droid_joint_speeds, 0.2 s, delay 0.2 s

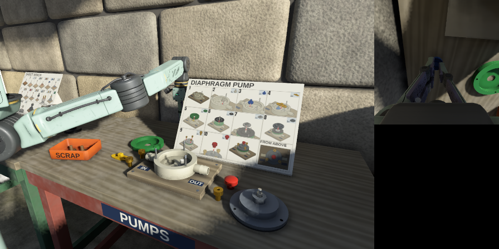R joints 49 105 -88 59 -78 99 -87, 837 -206 72, 1 0 -100, -99 -13 -1, 9. Torso joints 561. Base. Camera 7 -710 372, 82 47 -33, 49 -87 -1

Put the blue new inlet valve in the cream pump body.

[0.65, 0.12, 0.27, 0.96, 0.25, -0.01, 0.66, 0.93, 0.000, 0.000, 0.000, 0.00]
